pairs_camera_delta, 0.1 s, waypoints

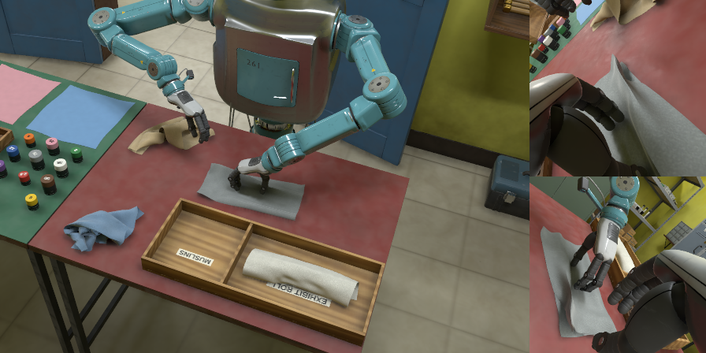R -192 -120 1739, 16 86 48, 59 31 -74, 35, tips 15 22 125, 21 72 126, 4 72 125. L -42 32 1734, -6 70 71, 96 23 -14, 57, tips 15 -11 124, 21 -83 126, 4 -83 125. Base. Camera 2025, 6 -71 -70

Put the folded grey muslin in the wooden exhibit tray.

R: position x=+0 y=+0 z=+1 grip=-1 thumb thumb_x=+0 thumb_y=+0 thumb_z=+0 index index_x=+0 index_y=-1 index_z=+0 middle middle_x=+0 middle_y=-1 middle_z=+0 | L: position x=+0 y=+3 z=+3 rotation rx=-0.2 ry=-0.7 rz=+0.0 grip=+1 thumb thumb_x=+0 thumb_y=+0 thumb_z=+0 index index_x=+0 index_y=+0 index_z=+0 middle middle_x=+0 middle_y=+0 middle_z=+0
